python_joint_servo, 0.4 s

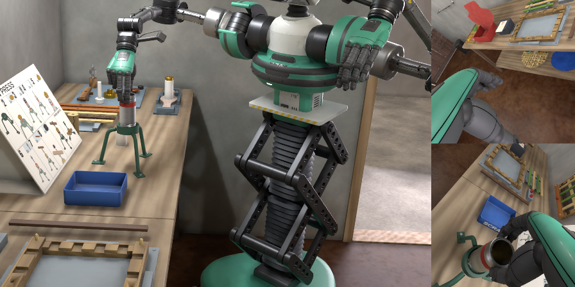R joints 132 76 -126 110 100 -50 -4, 495 -282 1021, -1 0 -100, 83 56 -1, 42, tips 13 16 125, 24 74 125, 6 73 125, -10 43 56, -22 42 51. L joints 41 80 6 113 83 -98 22, 418 396 1198, 0 0 -100, -100 0 0, 96, tips 15 12 123, 21 -106 124, 4 -106 125, -13 -107 122, -28 -104 102. Torso joints 272. Base. Camera 1531 912 1472, -73 -59 -35, -65 76 5
right.servo_j([2.299, 1.327, -2.199, 1.925, 1.751, -0.875, -0.066])
right.gripper.move(0.042)
right.move_thumb(0.013, 0.016, 0.125)
right.move_index(0.024, 0.074, 0.125)
right.move_middle(0.006, 0.073, 0.125)
right.move_ring(-0.010, 0.043, 0.056)
right.move_little(-0.022, 0.042, 0.051)
left.servo_j([0.721, 1.394, 0.106, 1.980, 1.442, -1.714, 0.389])
left.gripper.move(0.096)
left.move_thumb(0.015, 0.012, 0.123)
left.move_index(0.021, -0.106, 0.124)
left.move_middle(0.004, -0.106, 0.125)
left.move_ring(-0.013, -0.107, 0.122)
left.move_little(-0.028, -0.104, 0.102)
torso.move(0.272)
base.move(0.000, 0.000, 0.000)

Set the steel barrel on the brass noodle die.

right.servo_j([2.180, 1.279, -2.046, 2.116, 1.146, -1.168, 1.094])
right.gripper.move(0.027)
right.move_thumb(0.018, 0.033, 0.122)
right.move_index(0.023, 0.067, 0.124)
right.move_middle(0.007, 0.066, 0.123)
right.move_little(-0.021, 0.041, 0.052)
left.servo_j([0.709, 1.394, 0.120, 1.978, 1.443, -1.714, 0.386])
